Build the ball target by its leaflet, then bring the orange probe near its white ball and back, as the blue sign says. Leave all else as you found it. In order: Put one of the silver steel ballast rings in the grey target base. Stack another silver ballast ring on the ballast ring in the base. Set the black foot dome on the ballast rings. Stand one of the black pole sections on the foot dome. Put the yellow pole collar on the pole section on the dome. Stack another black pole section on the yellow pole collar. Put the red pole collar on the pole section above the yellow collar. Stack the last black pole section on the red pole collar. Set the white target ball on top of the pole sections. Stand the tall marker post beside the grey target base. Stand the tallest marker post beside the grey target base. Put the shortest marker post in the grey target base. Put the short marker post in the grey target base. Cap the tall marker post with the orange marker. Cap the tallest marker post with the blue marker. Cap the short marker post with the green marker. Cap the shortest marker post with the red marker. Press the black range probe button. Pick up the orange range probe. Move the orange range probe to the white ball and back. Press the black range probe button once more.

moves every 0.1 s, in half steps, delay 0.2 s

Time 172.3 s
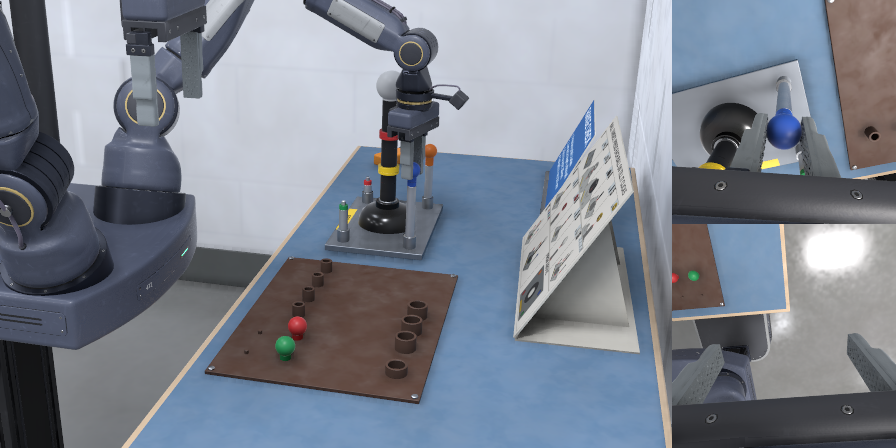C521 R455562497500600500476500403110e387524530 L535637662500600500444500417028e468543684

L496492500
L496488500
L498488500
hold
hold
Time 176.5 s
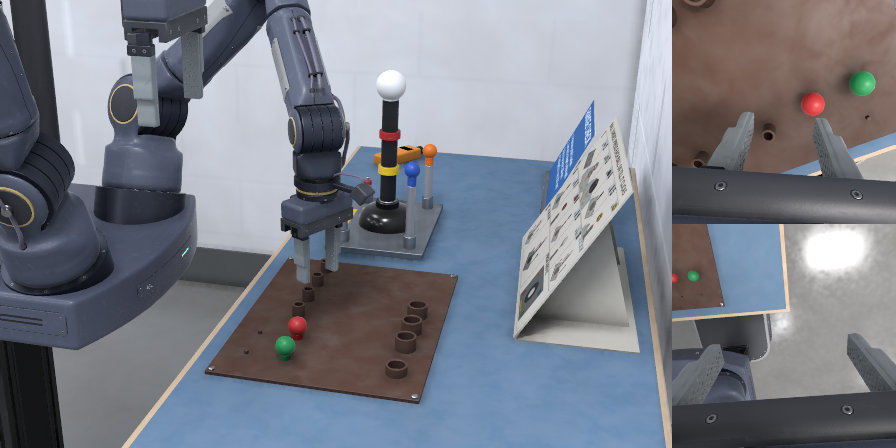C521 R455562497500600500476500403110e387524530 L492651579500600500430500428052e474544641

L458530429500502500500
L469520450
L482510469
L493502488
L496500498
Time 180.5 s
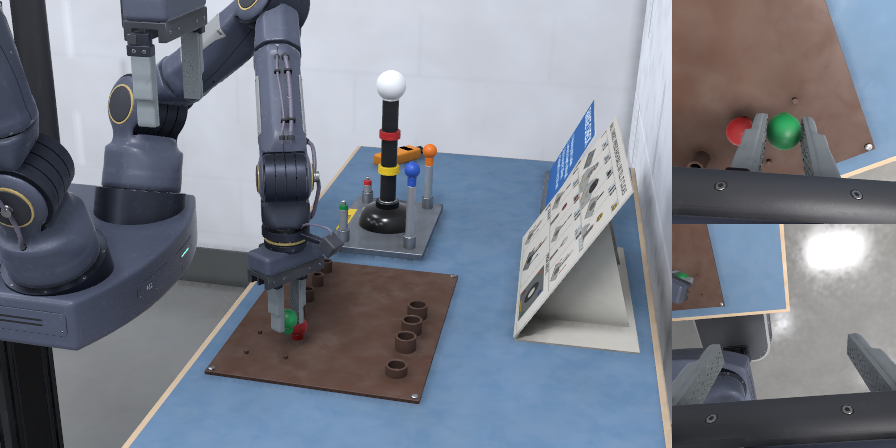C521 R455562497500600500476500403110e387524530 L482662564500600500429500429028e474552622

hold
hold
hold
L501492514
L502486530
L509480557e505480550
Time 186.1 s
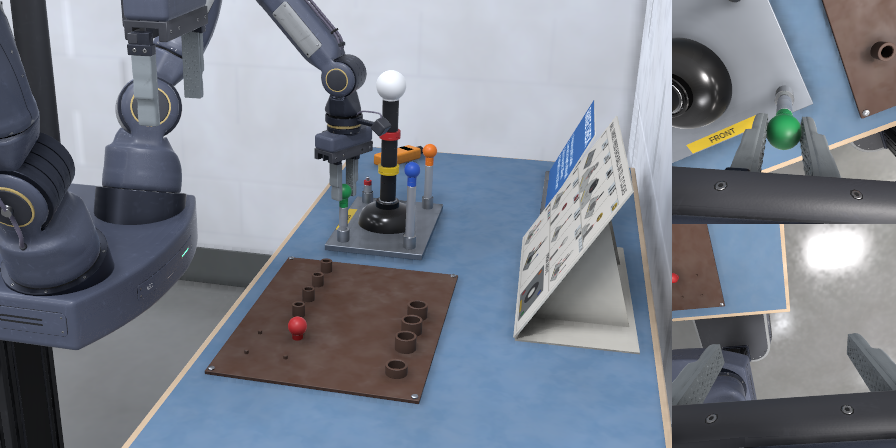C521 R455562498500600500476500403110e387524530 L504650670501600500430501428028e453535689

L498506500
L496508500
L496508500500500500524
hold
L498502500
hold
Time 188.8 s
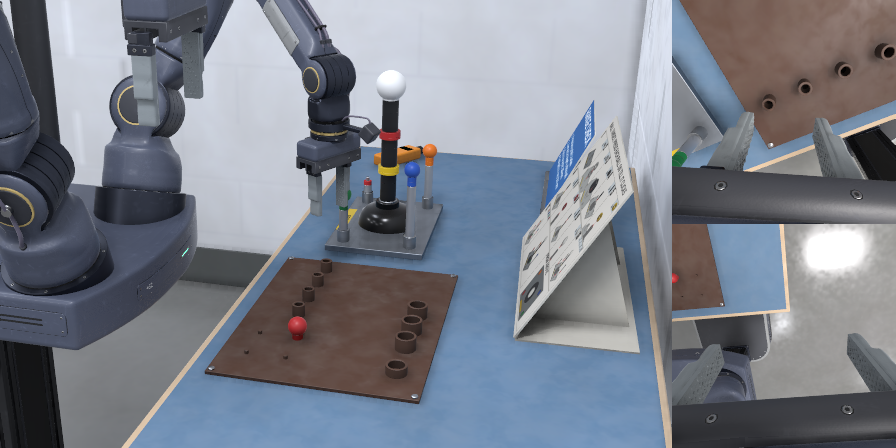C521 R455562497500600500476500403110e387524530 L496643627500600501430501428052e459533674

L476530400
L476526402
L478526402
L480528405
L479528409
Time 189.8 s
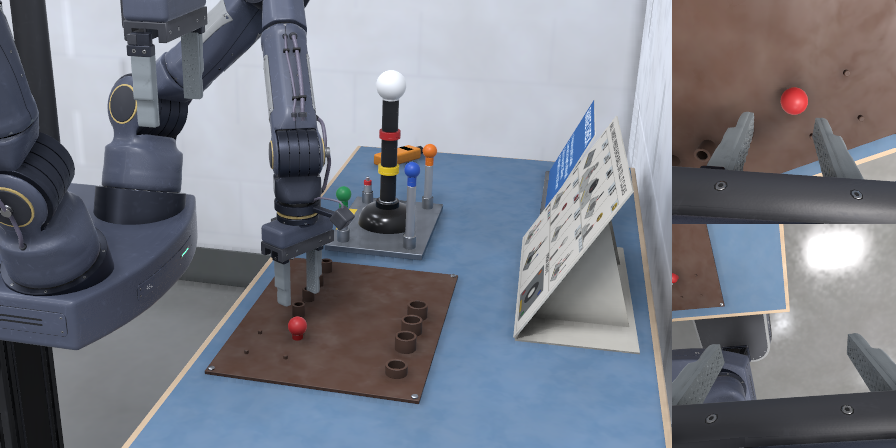C521 R455562497500600500476500403110e386524530 L485659578500600501431501428052e475547635

hold
hold
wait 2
L500498504
L500498506
hold
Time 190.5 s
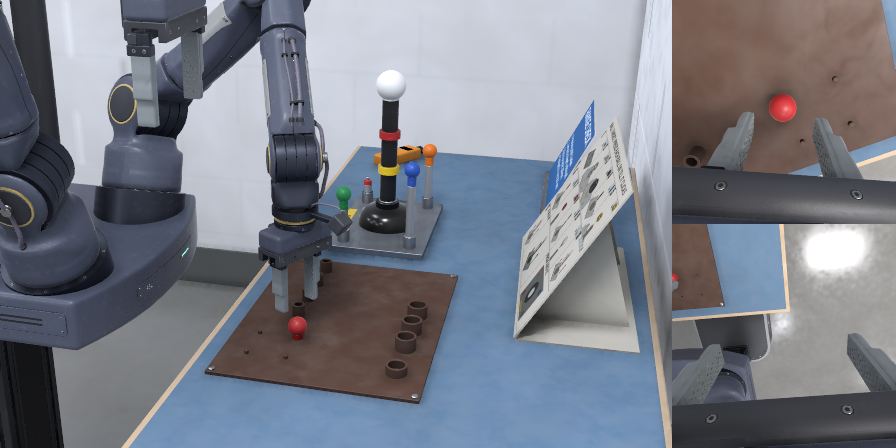C521 R455562497500600500476500403110e387524530 L485659576500600500431500428052e475548633

hold
hold
L500510502
L500524502
L500542502e517528485
L498554500
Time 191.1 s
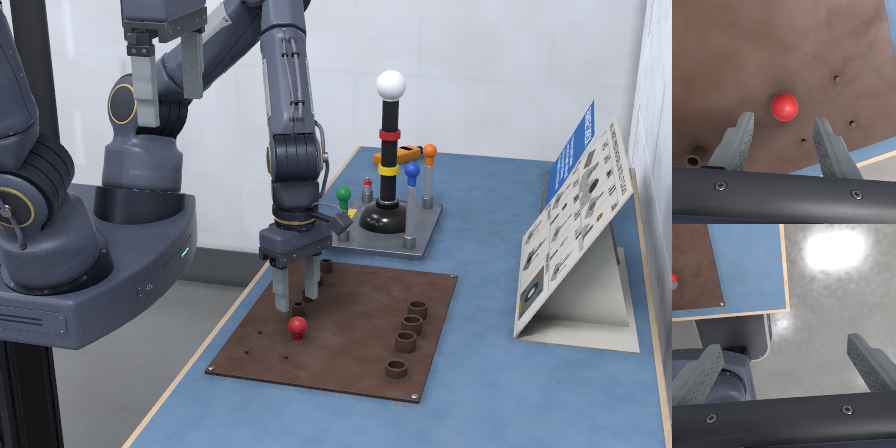C521 R455562497500600500476500403110e387524530 L485659576500600500431500428052e476548633

L498546502
L498532502
L498514502
hold
hold
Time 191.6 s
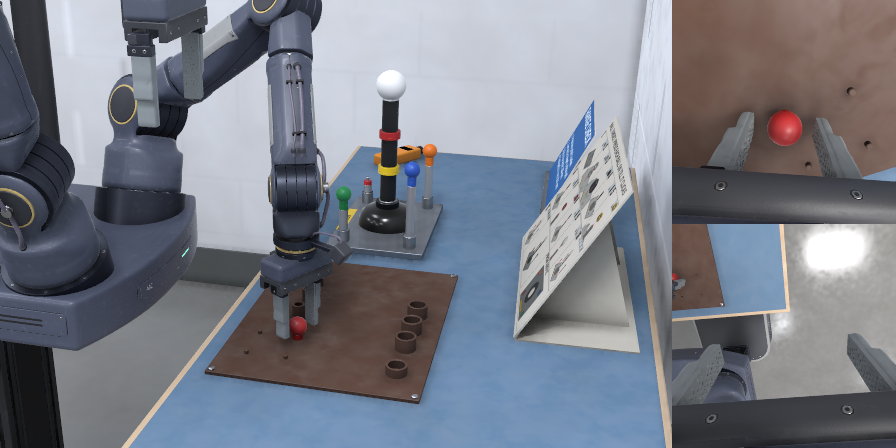C521 R455562497500600500476500403110e387524530 L485672576500600500431500428052e479554628

L500498502500500500466
hold
hold
hold
hold
hold
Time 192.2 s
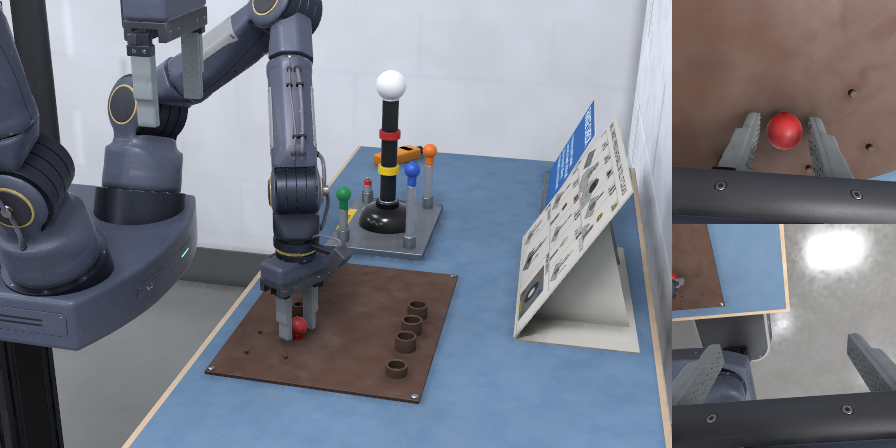C521 R455562497500600500476500403110e387524530 L485672576500600500431500428042e479555628

hold
L498490502
L498480502
L500470504
L499464510
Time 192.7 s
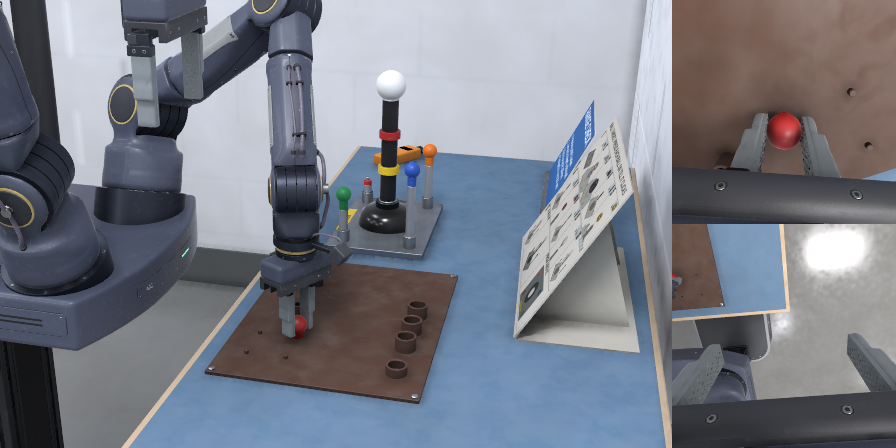C521 R455562497500600500476500403110e387524530 L485671576500600500431500428028e479554628

L499464524
L500468536
L500480532
L499488524
L499494514
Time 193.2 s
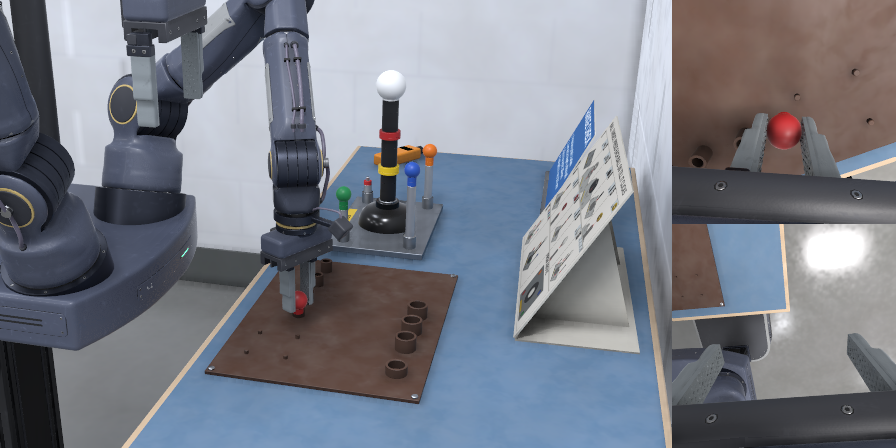C521 R455562497500600500476500403110e387524530 L485662581500600500431500428028e477548635

hold
hold
hold
L501498512
L506496528
L511492555
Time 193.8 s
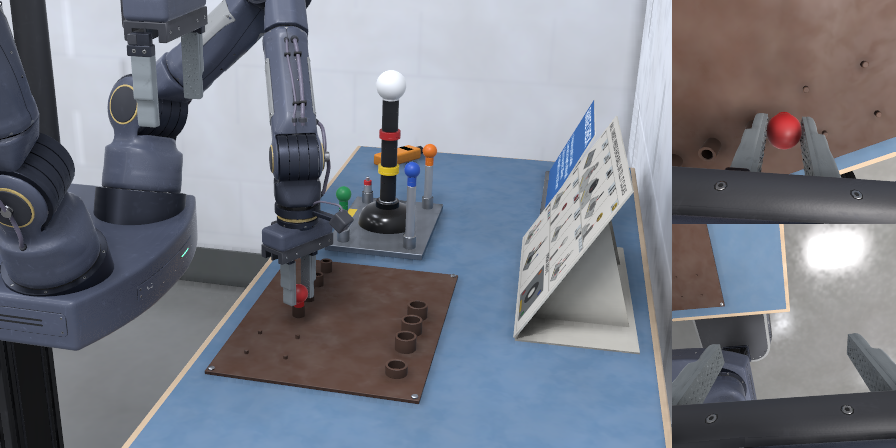C521 R455562497500600500476500403110e387524530 L485662583500600500431500428028e476547637

L513490579
L510490595
L504490600
L500488606e479478581
L497490608
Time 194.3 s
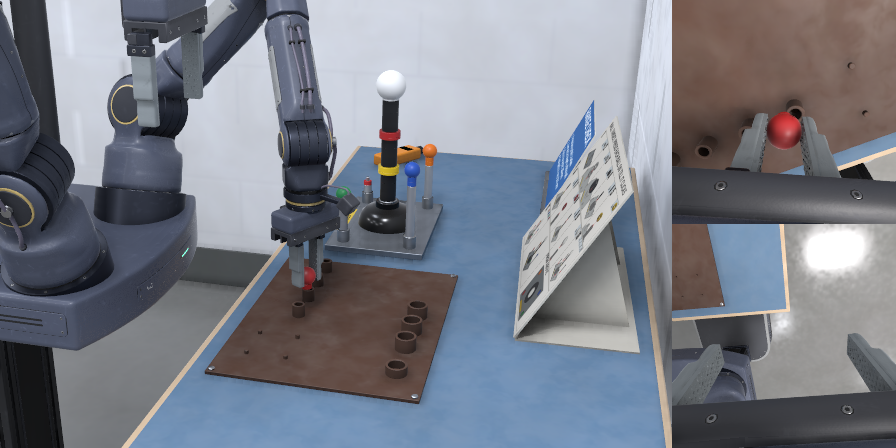C521 R455562497500600500476500403110e387524530 L488660599500600500431500428028e474542650

L495490610
L493490608
L492490606
L494492606
L498490606
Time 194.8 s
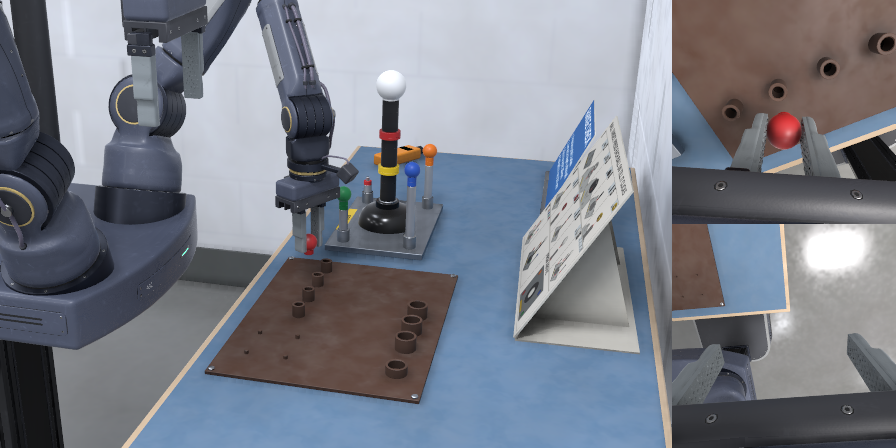C521 R455562497500600500476500403110e387524530 L488657628500600500431500428028e466536671

L500490606
L504488604
L508488605
L512488603
L518488605
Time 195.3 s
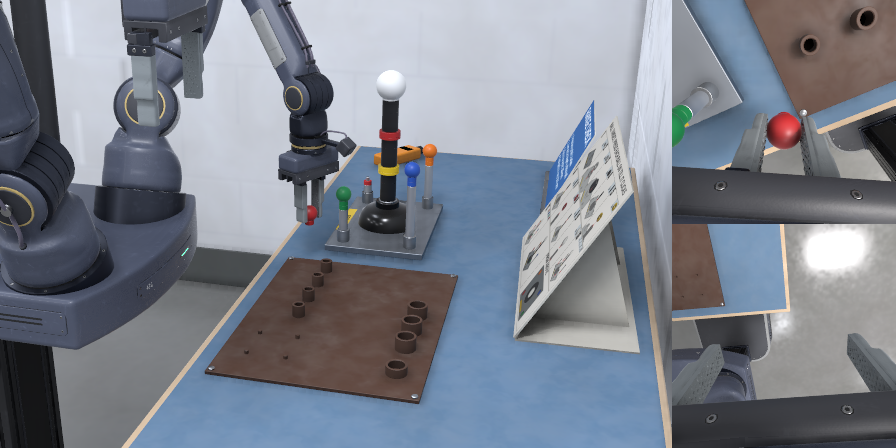C521 R455562497500600500476500403110e387524530 L488655654500600499431500428028e452532685

L524486604
L528486602
L532486598
L538486596
L544486595
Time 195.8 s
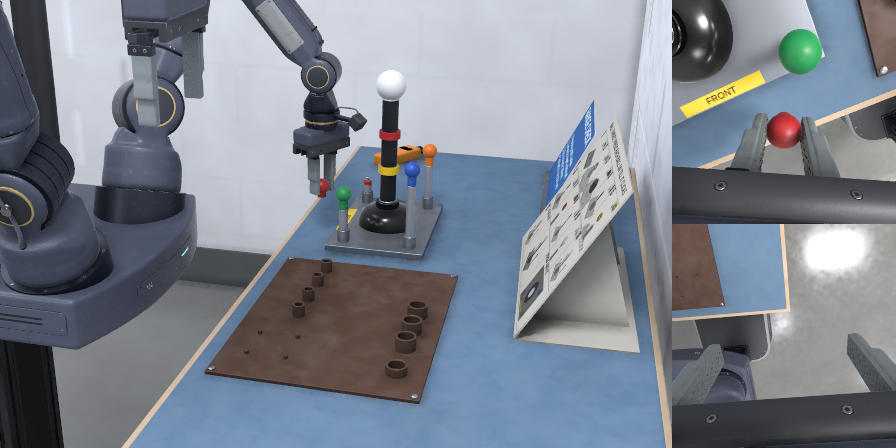C521 R455562497500600500476500403110e387524530 L494651685500600499431500428028e444532692

L548488593
L555490591e524534534
L557492588
L552500575
L545506557
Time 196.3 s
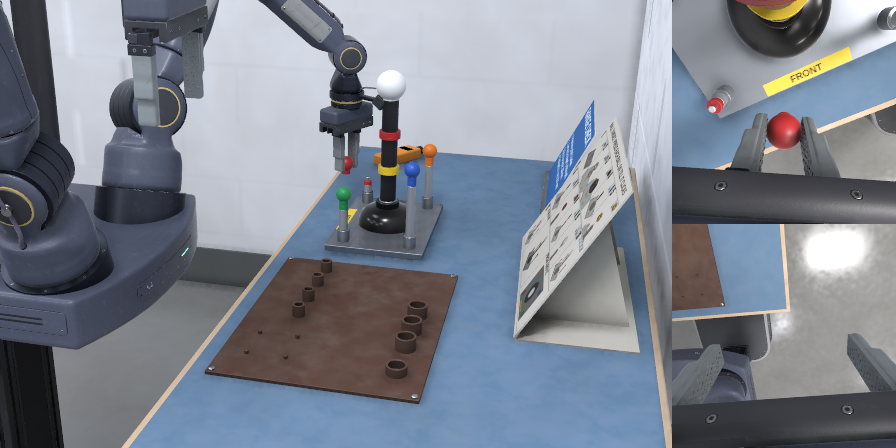C521 R455562498500600500476500403110e387524530 L505649708500600499431499428028e449538699

L526512534
L513514517
L504508504
hold
L498498500
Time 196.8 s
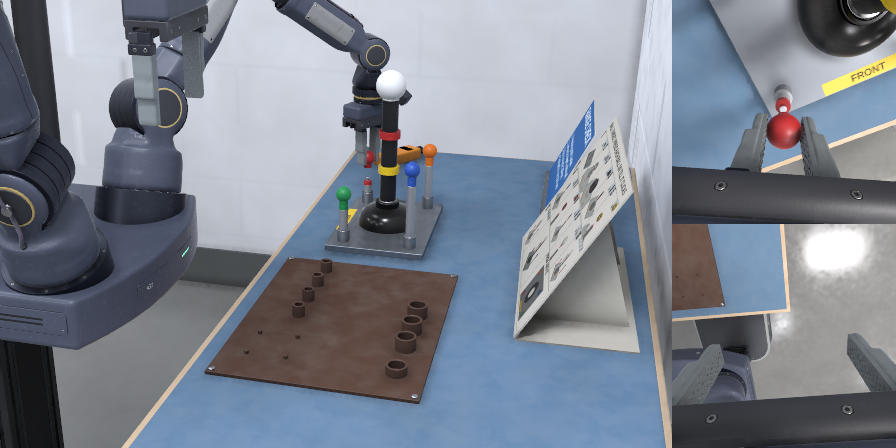C521 R455562498500600500476500403110e387524530 L517650724500600499431499428028e456547705

hold
hold
hold
L498498496
hold
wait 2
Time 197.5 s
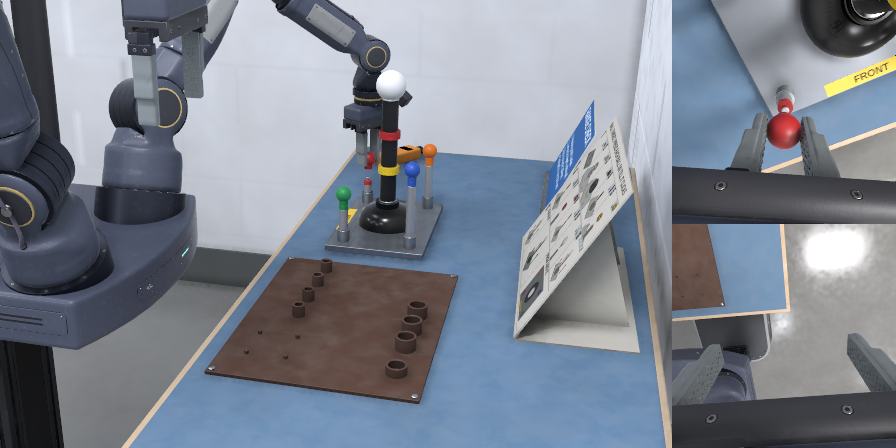C521 R455562498500600500476500403110e387524530 L517651724500600500431500428028e456547705

L496506498
L496514498
L498518498
L498520500
L498522500
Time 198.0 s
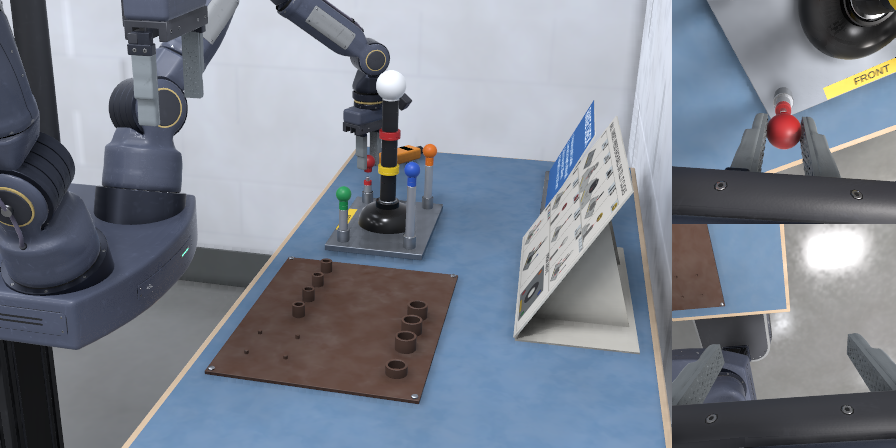C521 R455562498500600500476500403110e387524530 L517653723500600500431500428028e456548705

L498520500
L498516498
L498512500
L498510498
hold
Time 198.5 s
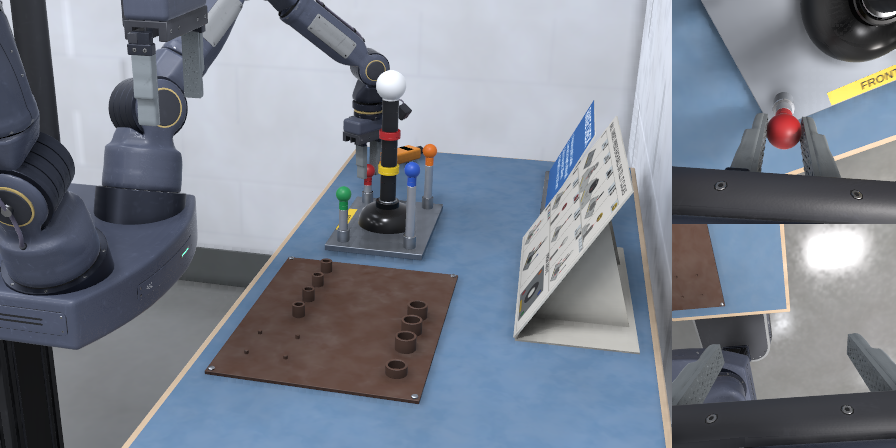C521 R455562498500600500476500403110e387524530 L517658724500600500431500428028e458550706

L498504498
L498498498
L498492498
L498488498
L498488498
hold
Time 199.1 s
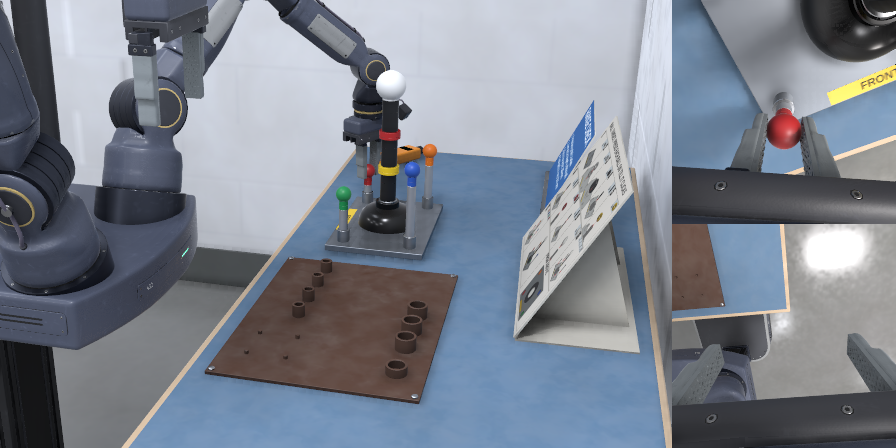C521 R455562498500600500476500403110e387524530 L517658724500600500431500428028e458550706

hold
hold
L498502498
L498506498
L498508498
L498508498500500500524
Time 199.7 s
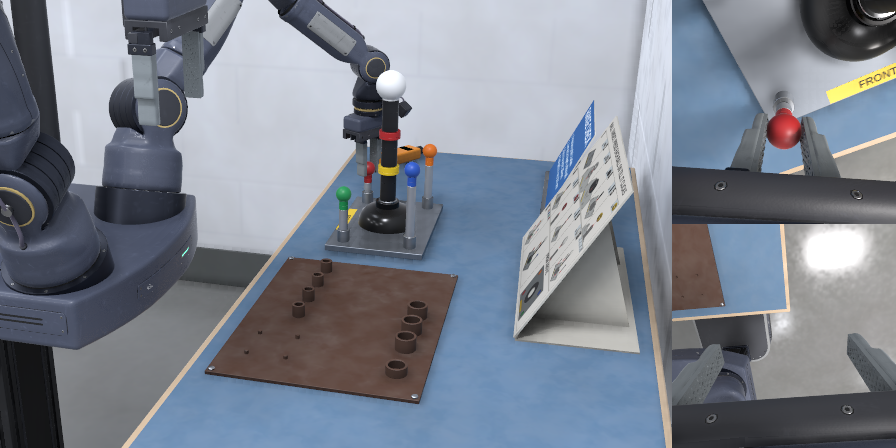C521 R455562498500600500476500403110e387524530 L517656723500600500431500428028e458549706

hold
L498500500
hold
hold
hold
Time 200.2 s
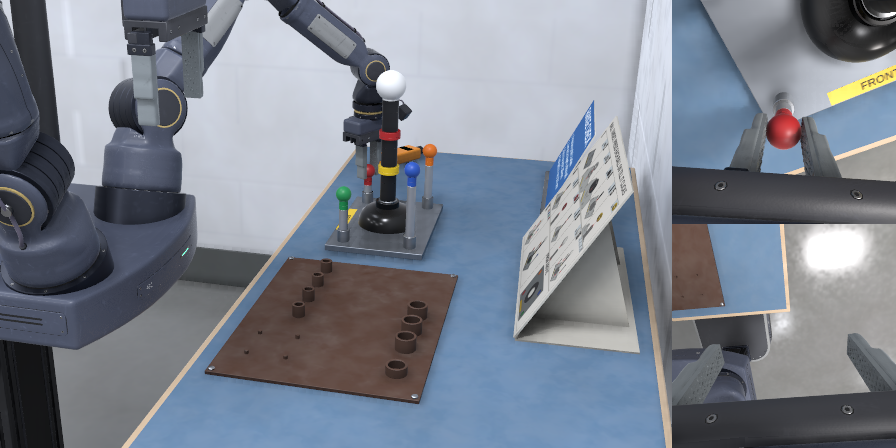C521 R455562498500600500476500403110e387524530 L517658723500600500431500428036e459550706

hold
hold
hold
L498488498
L498476500
L498458500
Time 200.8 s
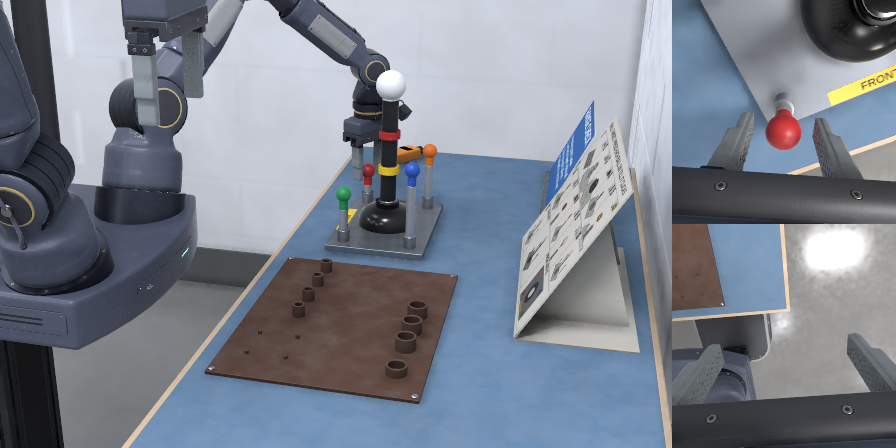C521 R455562498500600500476500403110e387524530 L517658723500600500431500428052e458550706

L494442506
L485428519
L474424532
L463430546
L455440553
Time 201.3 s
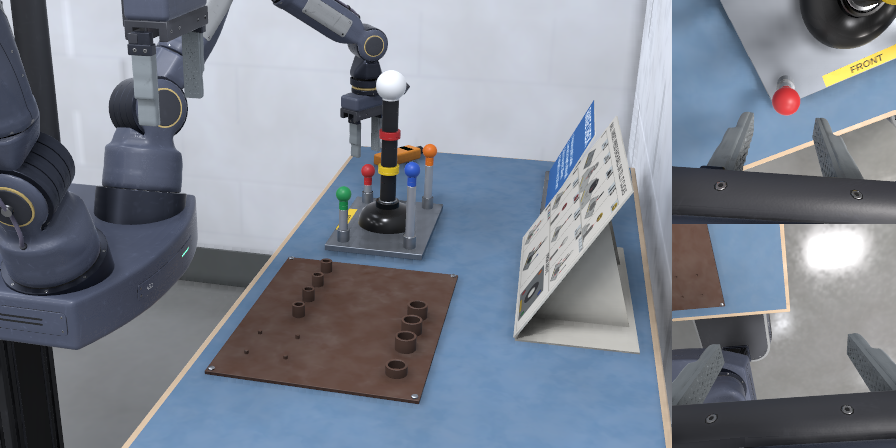C521 R455562498500600500476500403110e387524530 L516646725500600500431500428052e453544704

L453450553
L459458548
L470472532
L481484519
L491492510
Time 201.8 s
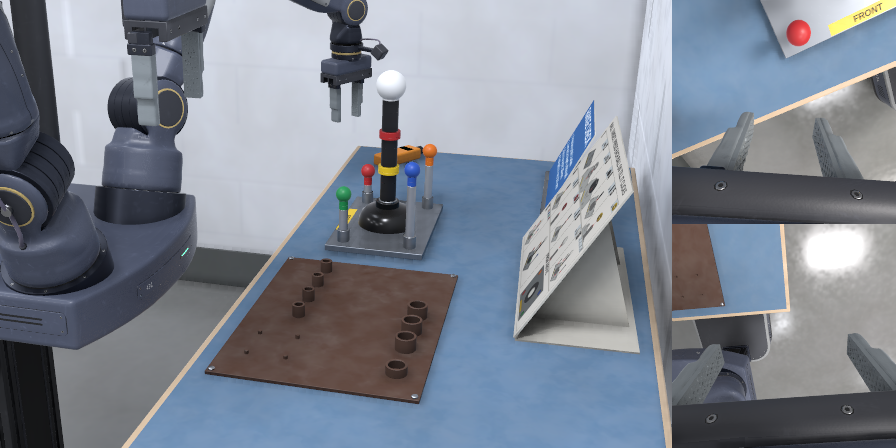C521 R455562498500600500476500403110e387524530 L505630739500600500431500428052e444538703

hold
hold
hold
B500503502
B501512506
B502524511
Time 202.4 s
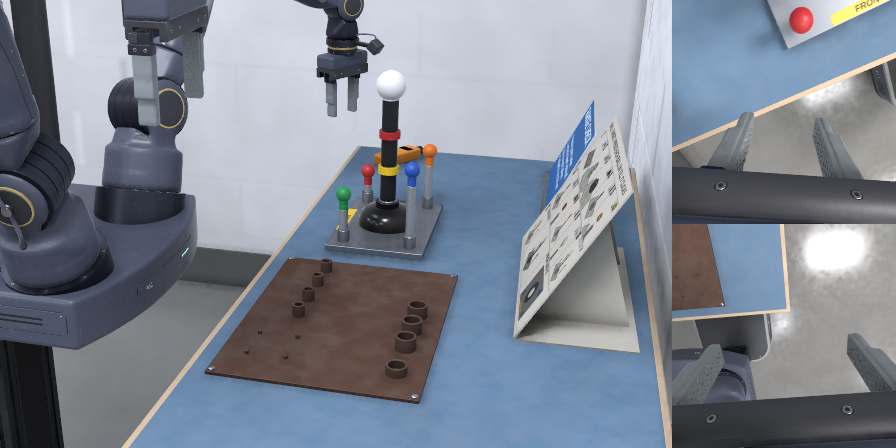C521 R455562498500600500476500403110e387524530 L503628741500600500431500428052e443538703

B503537517
B504548522
B505556526
L498500502 B505561529
B505563531
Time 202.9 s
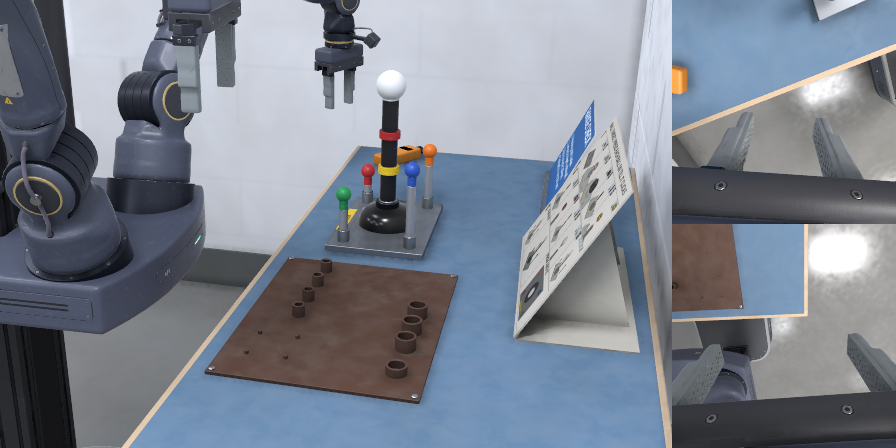C521 R465562515500600500480500402110e396524544 L501628761500600500435500424052e443538720

B504561529
B504559528
B504552525
B504542520
B503532515
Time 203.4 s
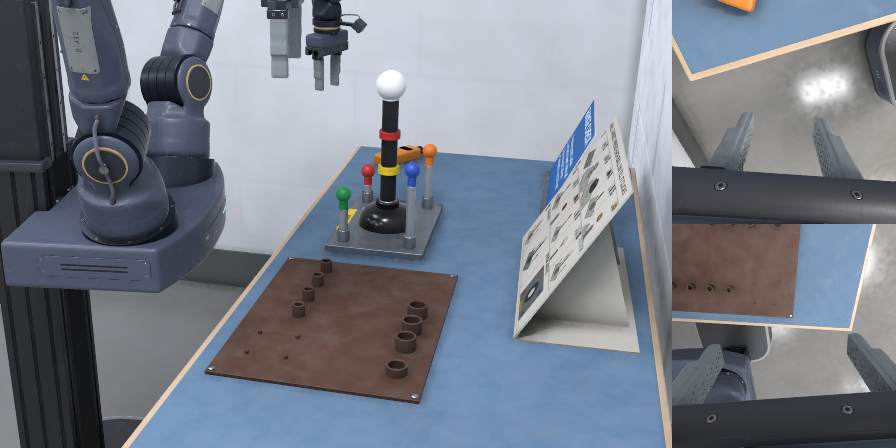C521 R483562552500600500490500400110e412524577 L495629800500600500442500418052e440538757

B502520510
hold
hold
hold
hold
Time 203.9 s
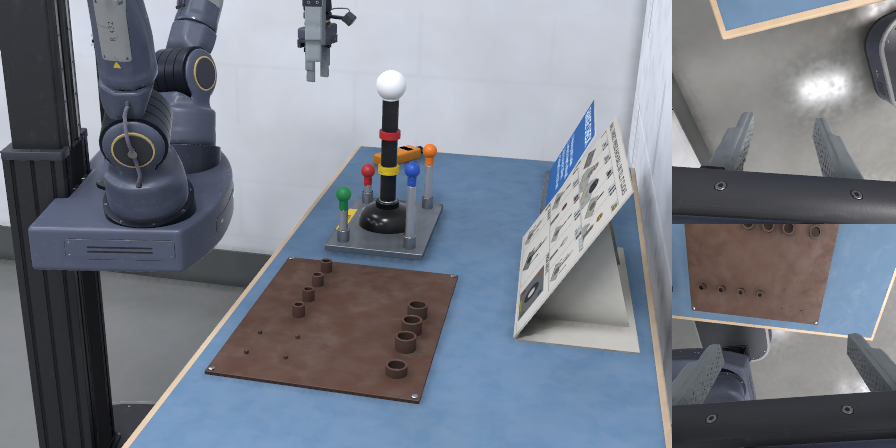C521 R492562575500600500496500400110e419524592 L489629824500600500447500415052e437538773

hold
hold
hold
L508504494500498500460
L520512489500496500460
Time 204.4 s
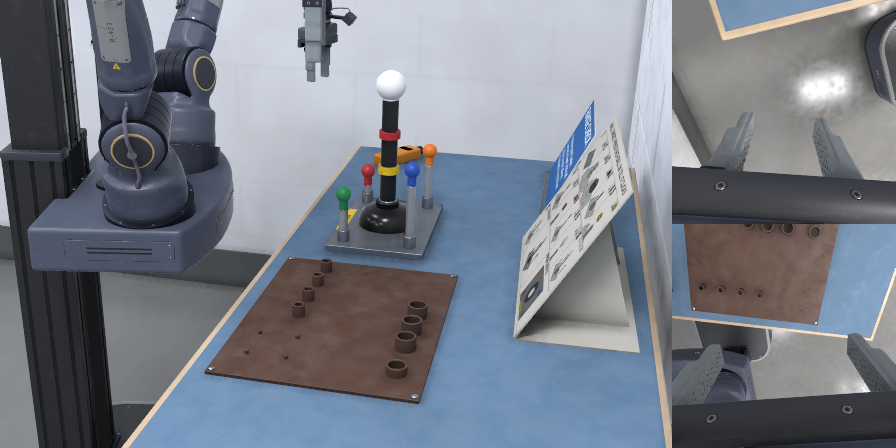C521 R492562575500600500496500400110e419524592 L489629823500600500447500415052e438538773

L534522482498490499460
L544528477497480497500
L548532476495472496500
L543530479493468496463
L539526480493466494500
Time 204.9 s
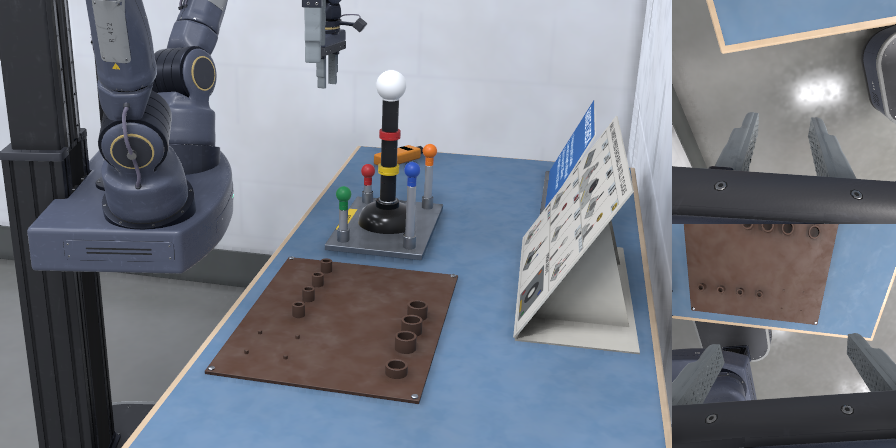C521 R492562575500600500496500400110e419524592 L496633819501600499455499411037e442541774

L536524481495464495500
L534522482493464494500
L533522484493464494500
L531520486495464495500
L531518486495466495500
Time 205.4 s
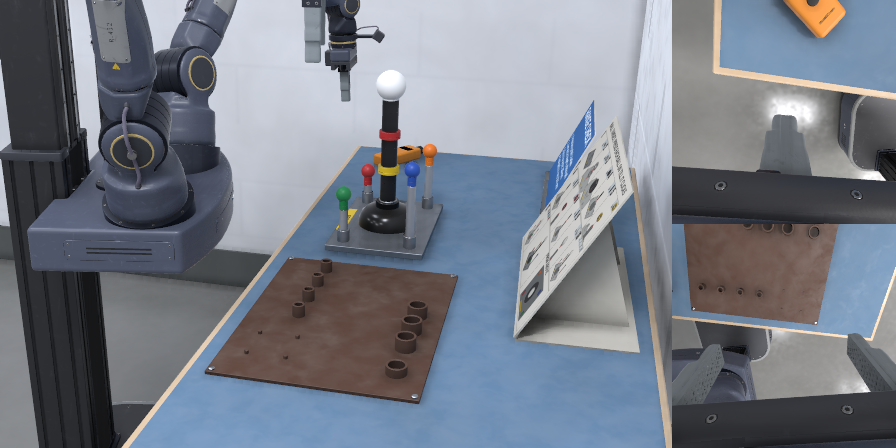C521 R492562575500600500496500400110e419524592 L507641814506600494485495401000e448545777

L529518485496466493500
L531518486496466493500
L531520484496466493500
L533520486498466493500
L533520484498464491500
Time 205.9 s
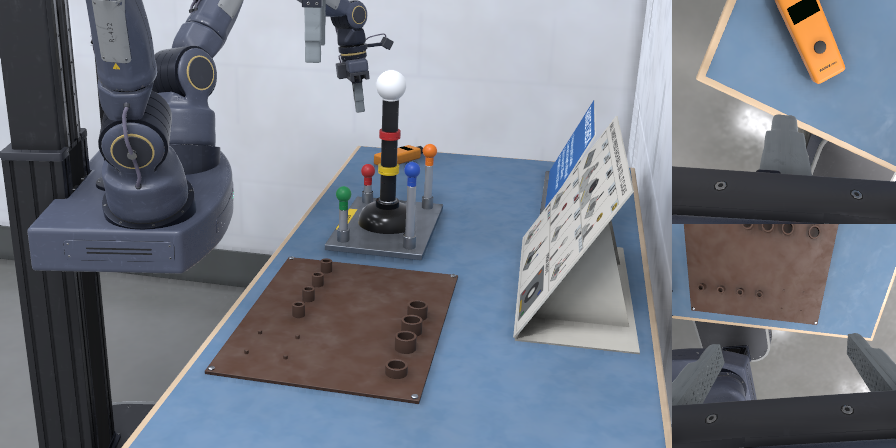C521 R492562575500600500496500400110e419524592 L515646811513599493515491402000e453548777

L535522485498466491500
L538524483500466494500
L543528481500466494500
L545532479500470492500
L545534481500476494500
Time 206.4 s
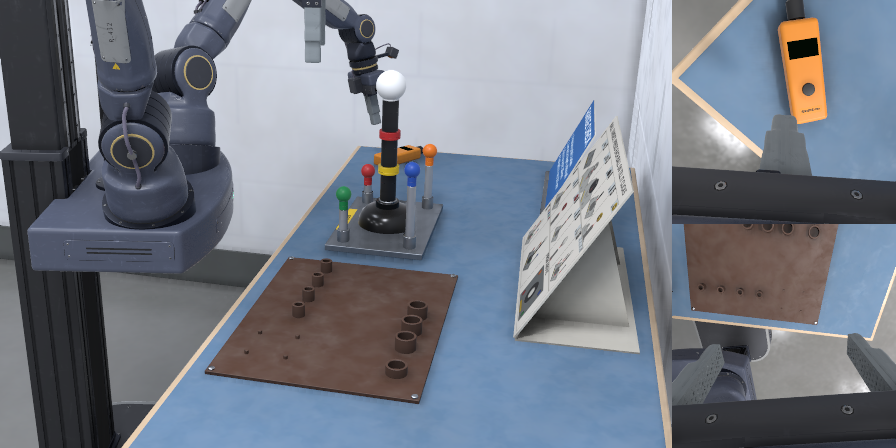C521 R492562575500600500496500400110e419524592 L525653807522598496545486412000e459550775

L535528485499486496500
L524518488501494498500
L510508494
hold
L498498499
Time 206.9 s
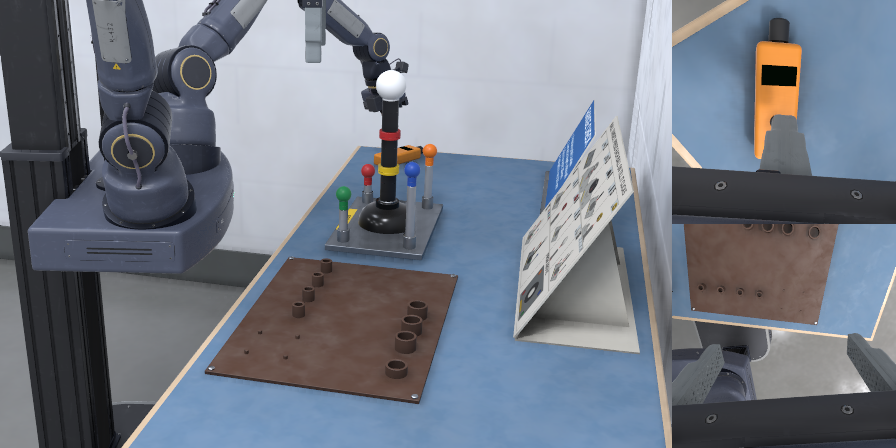C521 R492562575500600500496500400110e419524592 L536661802527596500563483424000e467555773

hold
hold
L498506499
L500516500
L500520500
L498518499
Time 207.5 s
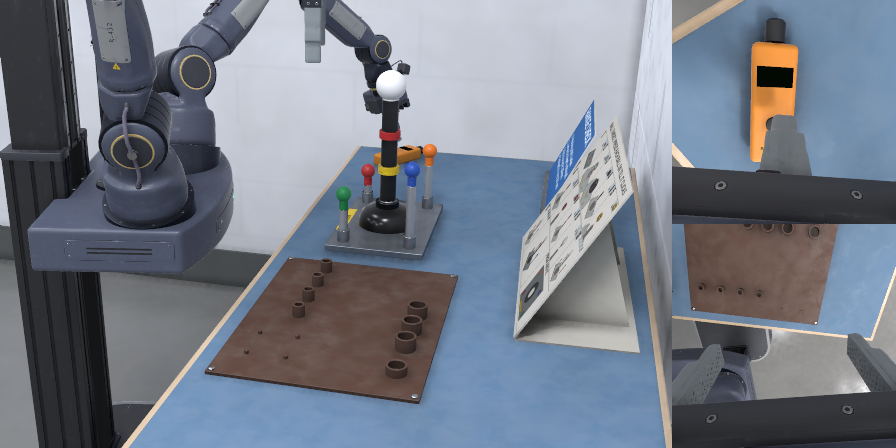C521 R492562575500600500496500400110e419524592 L537662802527596501563483424000e468556773

L498512499
L498506499
L498504499
L498504499
L499504498
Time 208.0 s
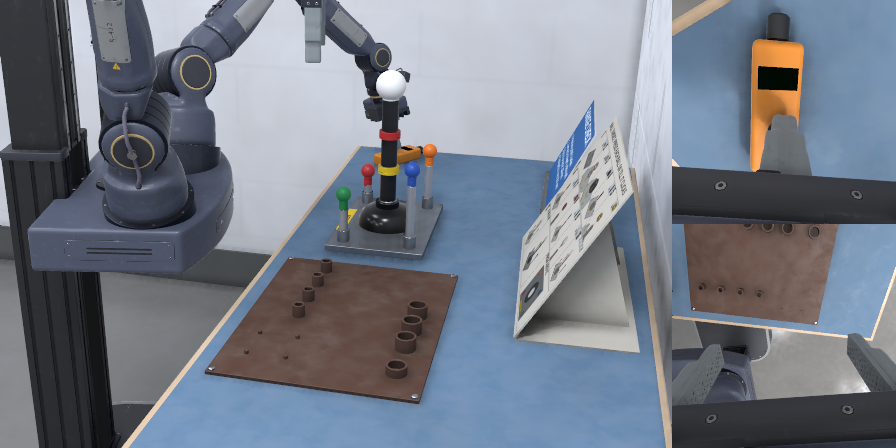C521 R492562575500600500496500400110e419524592 L537667802527596501563483424000e470558774

L498504499
hold
L498500499
L498490499
L500478500
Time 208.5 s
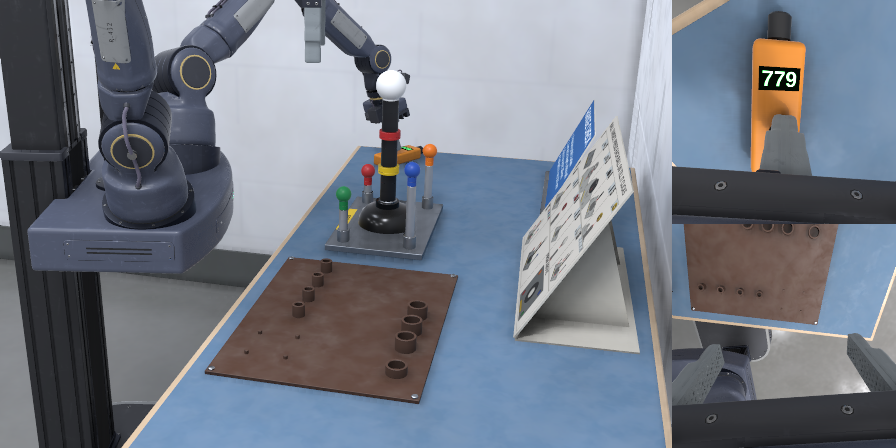C521 R492562575500600500496500400110e419524592 L537668802527596501563483424000e470559775

L500474500499500502500
L499478502500500506540
L500486506500500516540
L502492509499498525540
L504494509498498529540
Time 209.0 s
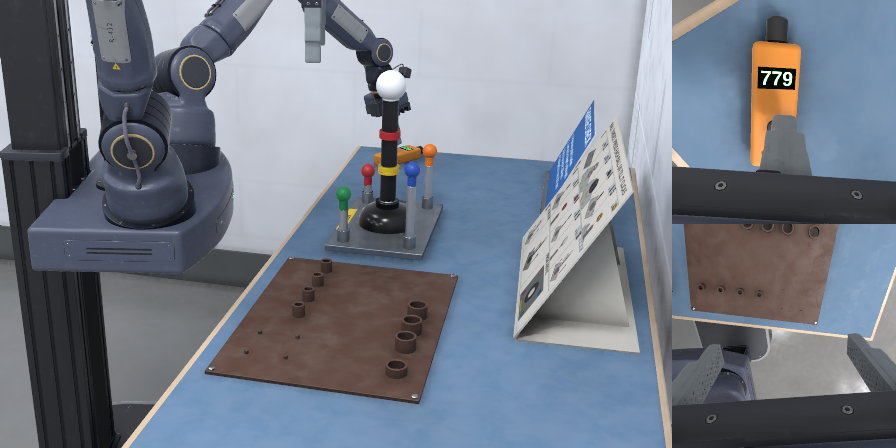C521 R492562575500600500496500400110e419524592 L538664802524597501563485424000e470557773

L505496512499498527540
L506500514499498518540
L509502513499500510540
L506502508501500504538
hold
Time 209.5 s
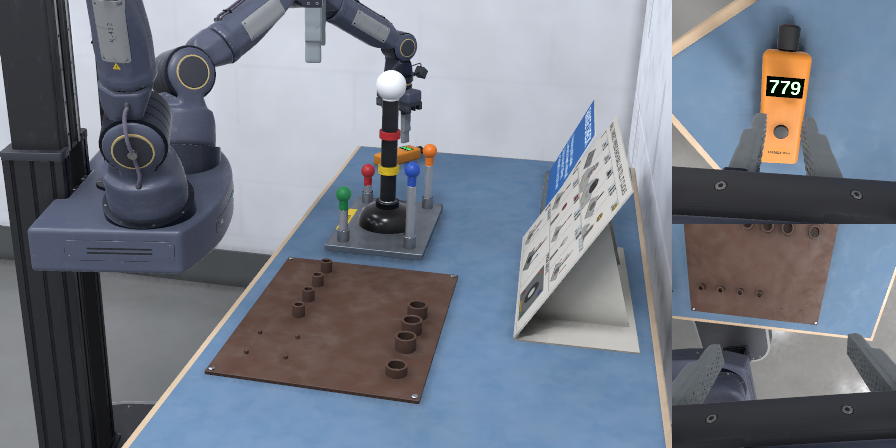C521 R492562575500600500496500400110e419524592 L539663805502600500566498425038e479566770

L498498499
hold
hold
hold
L498510499
L500524500
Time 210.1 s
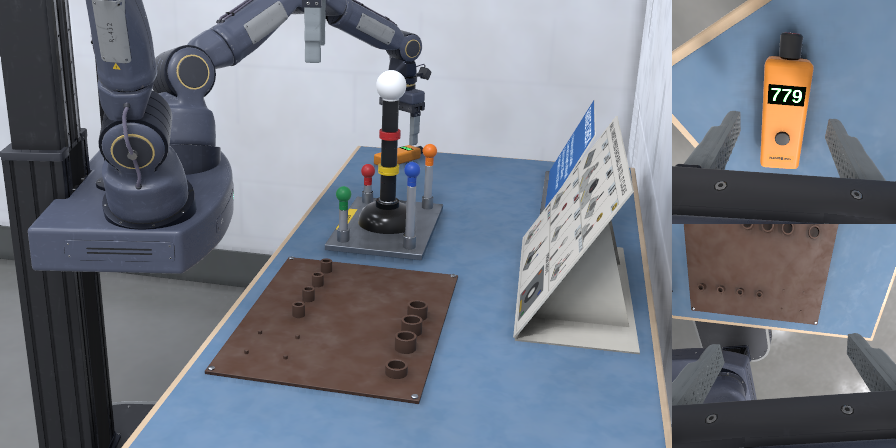C521 R492562575500600500496500400110e419524592 L540663806500600500566500425076e480568770

L500538500
L500544500
L499540498
L498526499
L498512499
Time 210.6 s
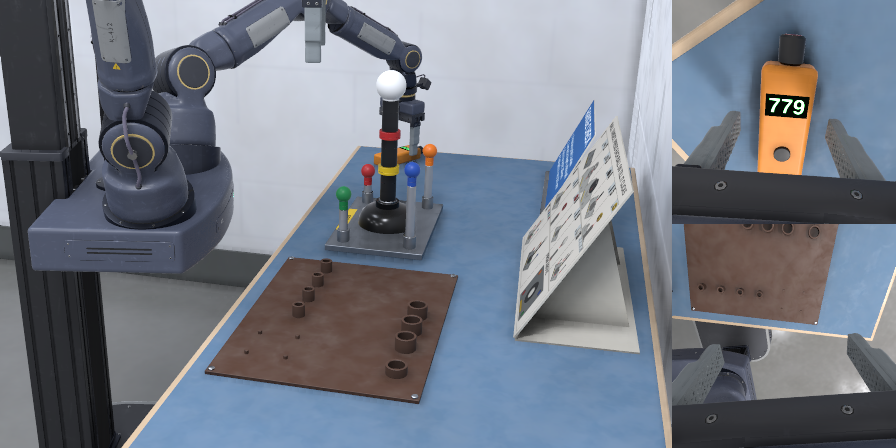C521 R492562575500600500496500400110e419524592 L540671806500600500566500425076e482573771

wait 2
L498498499500500500460
L498498499500500500460
L498498499500500500460
hold
L498498499500500500464
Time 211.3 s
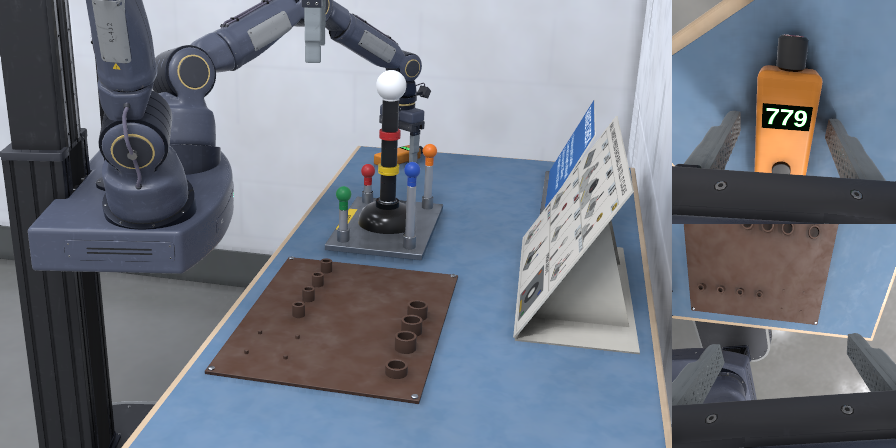C521 R492562575500600500496500400110e419524592 L540675806500600500566500425076e483575772

hold
hold
hold
L498496499
L498488499
L498474499
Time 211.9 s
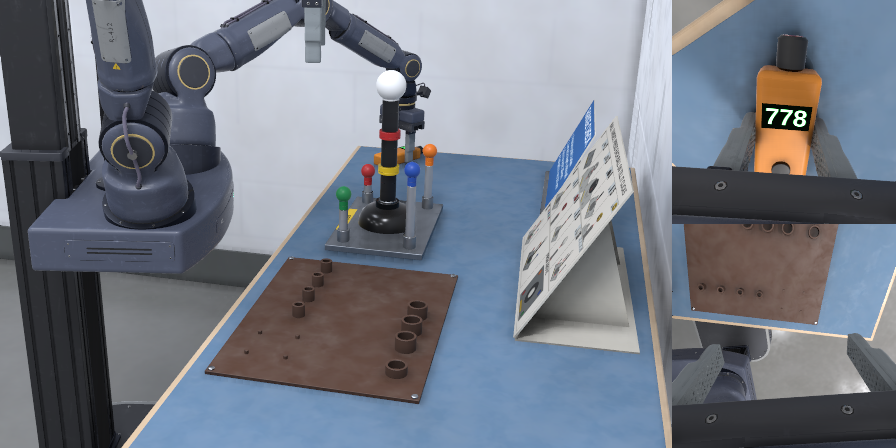C521 R492562575500600500496500400110e419524592 L540675806500600500566500425046e483575772

L496454499500504500500
L494440498500510500500
L495450496500512500500
L497472497500508500500
L498488499500504500500
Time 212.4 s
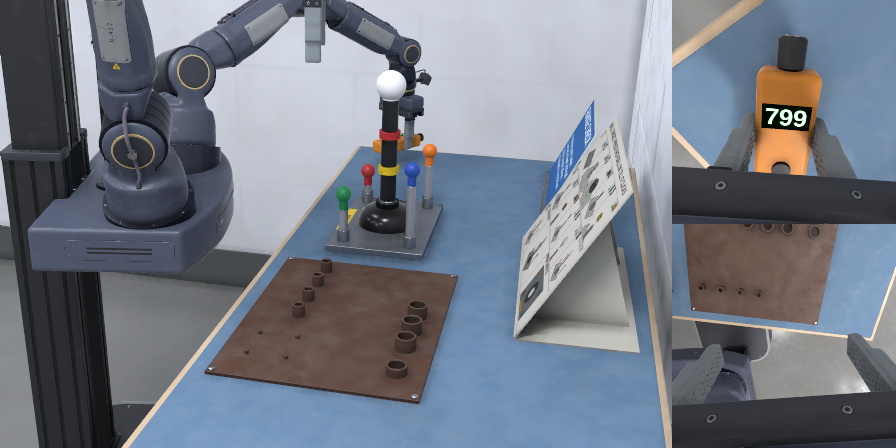C521 R492562575500600500496500400110e419524592 L540665807500600500563500422046e481570771

L498494499
hold
hold
L494486498500502500500
L488472499500506500500
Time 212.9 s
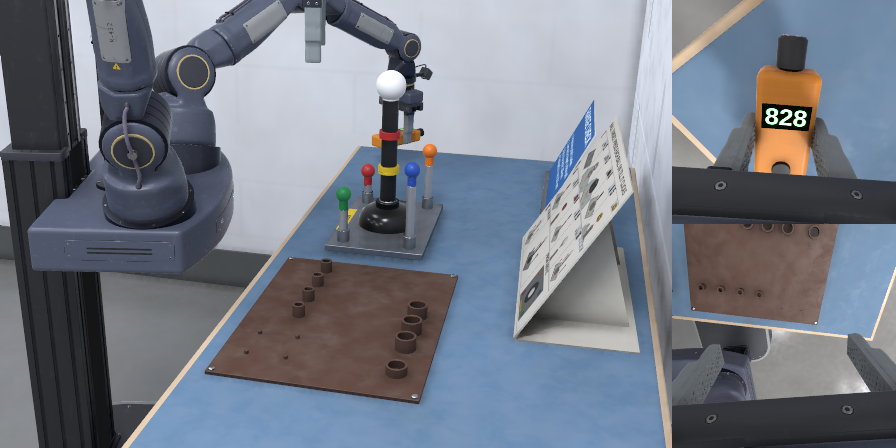C521 R492562575500600500496500400110e419524592 L540663806500600500561500420046e480567771

L484458498500514500500
L480454497500522500500
L480452497500528500500
L480456499500534500500
L484462498500536500500
